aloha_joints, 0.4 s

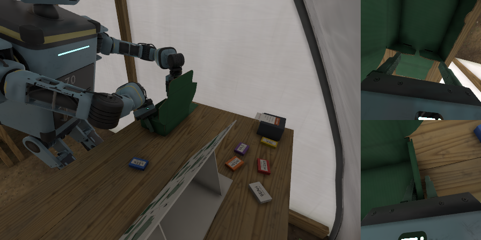R joints 87 -7 -104 90 42 -102 122, 408 58 25, 48 -28 -83, -39 -92 8, 22. L joints 82 51 -67 102 74 -94 -63, 483 285 110, 0 0 -100, -94 34 0, 98. Torso joints 461. Base. Camera 654 -601 544, -13 82 -56, 99 17 1
[1.431, 0.884, -1.169, 1.784, 1.289, -1.649, -1.093, 0.89, 1.513, -0.119, -1.814, 1.564, 0.732, -1.785, 2.137, 0.20, 0.461, 0.000, 0.000, 0.000]

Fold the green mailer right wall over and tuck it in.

[1.431, 0.885, -1.169, 1.784, 1.289, -1.649, -1.093, 0.89, 1.525, -0.105, -1.840, 1.610, 0.659, -1.746, 2.154, 0.20, 0.461, 0.000, 0.000, 0.000]
